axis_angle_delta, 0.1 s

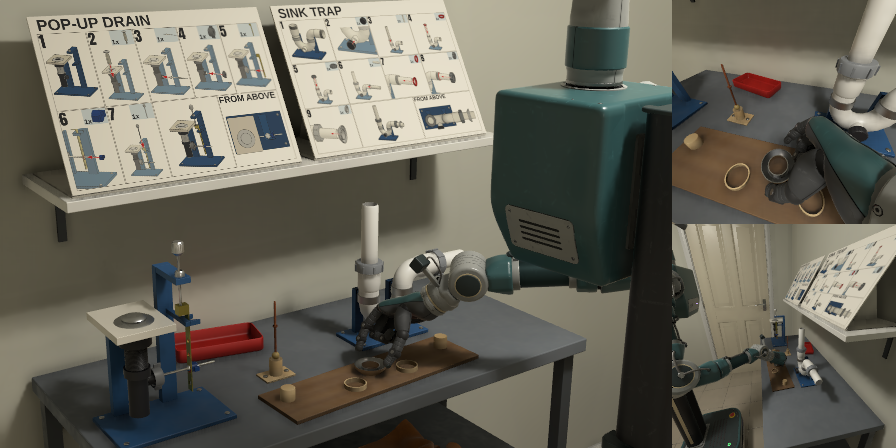R 510 -55 43, 4 58 -82, 100 -7 0, 45, tips 15 6 124, 15 88 125, 7 43 74, -10 40 66, -22 39 60. Base. Camera -657 998 757, 74 -61 -29, -64 -77 0

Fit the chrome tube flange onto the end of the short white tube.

position: 0.1 0.0 -1.7; rotation: 0.14 -0.48 -0.87 0.4; gripper: 4.5; thumb: 0.0 0.0 0.0; index: 0.0 0.0 0.0; middle: 0.0 0.0 0.0; little: 0.0 0.0 0.0
base: 0.0 0.0 0.0
